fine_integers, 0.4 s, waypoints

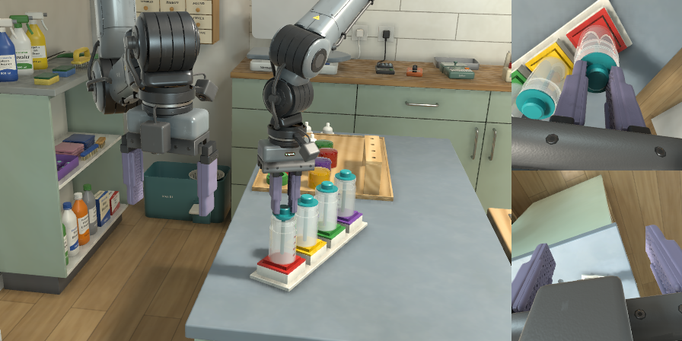R 369 -436 281, 0 0 -100, -94 -35 0, 94. L 321 -105 150, 0 0 -100, -62 -78 0, 22. Base. Camera 931 -964 605, -58 74 -35, 78 63 2
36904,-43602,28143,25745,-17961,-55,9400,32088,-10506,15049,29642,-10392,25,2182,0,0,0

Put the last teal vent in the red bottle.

36918,-43617,28184,25750,-17964,-52,9400,32100,-10495,14155,29630,-10403,90,3782,-18,17,0
